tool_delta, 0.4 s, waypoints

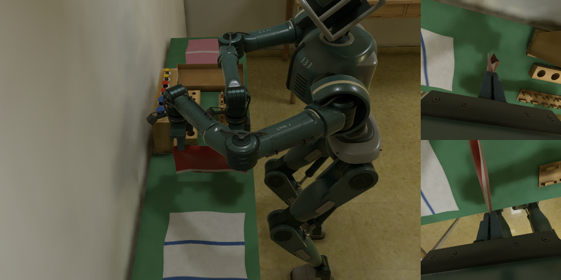R 43 1027 1030, 1 100 0, 2 0 100, 2. L -140 1027 1041, -1 100 -1, 3 1 100, 2. Base. Camera 1195, -3 69 72, 100 4 0

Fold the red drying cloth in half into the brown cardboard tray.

R490501475500500500502 L491499475500500500502
